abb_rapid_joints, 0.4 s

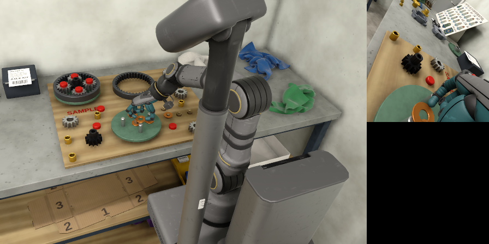R joints -7 -9 2 126 43 46 -76, 382 148 87, -1 3 -100, 52 85 2, 18, tips 14 18 91, 14 59 92, 5 38 53. Torso joints 448. Base. Camera -464 419 814, 69 -35 -63, -38 -92 10
MoveAbsJ [-6.8,-9.3,2.0,126.3,43.2,45.9,-75.6], vmax, fine, tool0;
g_MoveTo 17.7;
Set_thumb [13.7,18.0,90.9];
Set_index [14.0,58.7,91.7];
Set_middle [5.1,37.9,53.0];
Set_torso [447.8];
Set_base [0.0,0.0,0.0];

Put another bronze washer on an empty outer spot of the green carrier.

MoveAbsJ [-6.8,-5.8,0.5,127.4,47.7,45.7,-80.5], vmax, fine, tool0;
g_MoveTo 2.5;
Set_thumb [13.6,22.8,89.6];
Set_index [15.0,51.2,89.0];
Set_middle [5.2,38.0,53.0];
Set_base [-0.1,0.0,0.0];
